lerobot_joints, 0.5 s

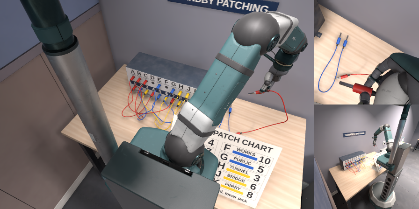R joints 23 30 94 60 -8, 494 -175 302, -63 18 -76, 73 -20 -65, 2, tips 17 34 106, 19 58 108, 6 45 62. Torso joints 698. Base. Camera -233 -90 963, 56 33 -76, 46 -89 -5
{"j1.pos": 23.3, "j2.pos": 29.8, "j3.pos": 93.5, "j4.pos": 60.4, "j5.pos": -7.7, "grip.pos": 2, "thumb_x.pos": 17.2, "thumb_y.pos": 34.3, "thumb_z.pos": 105.6, "index_x.pos": 18.7, "index_y.pos": 57.8, "index_z.pos": 108.4, "middle_x.pos": 6.4, "middle_y.pos": 45.3, "middle_z.pos": 62.1, "t1.pos": 698.5, "forward.pos": 0.0, "left.pos": 0.0, "turn_left.pos": 0.0}

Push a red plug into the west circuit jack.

{"j1.pos": 23.3, "j2.pos": 15.3, "j3.pos": 102.3, "j4.pos": 46.1, "j5.pos": 26.8, "grip.pos": 0, "thumb_x.pos": 21.3, "thumb_y.pos": 54.3, "thumb_z.pos": 94.5, "index_x.pos": 22.9, "index_y.pos": 36.8, "index_z.pos": 92.4, "middle_x.pos": 6.4, "middle_y.pos": 45.2, "middle_z.pos": 62.2, "t1.pos": 698.5, "forward.pos": 0.0, "left.pos": 0.0, "turn_left.pos": 0.0}
